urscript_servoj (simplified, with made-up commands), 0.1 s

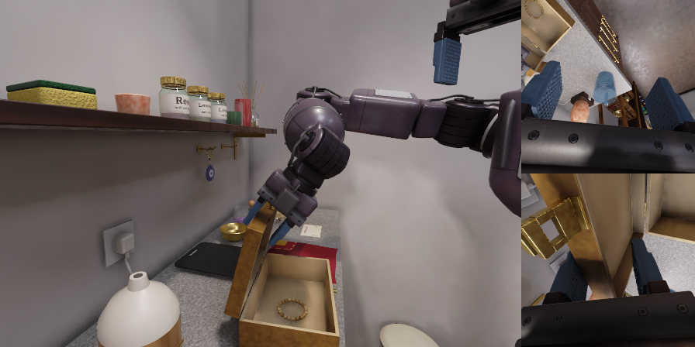R joints 84 67 -92 111 55 -78 19, 614 -299 221, 48 -36 -80, -62 51 -60, 49. L joints 107 37 -65 99 -67 100 -92, 457 -41 470, 0 0 -100, 0 100 0, 94. Torso joints 329. Camera 829 89 390, -47 -87 -15, -88 47 1
right: servoj([1.4668, 1.1697, -1.6003, 1.9325, 0.9586, -1.3628, 0.3345])
right: rq_move(121)
left: servoj([1.8656, 0.6443, -1.1286, 1.7197, -1.1711, 1.7399, -1.6042])
left: rq_move(0)
set_torso([0.329])

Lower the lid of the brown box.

right: servoj([1.4623, 1.1320, -1.6156, 2.0228, 0.8910, -1.4674, 0.4525])
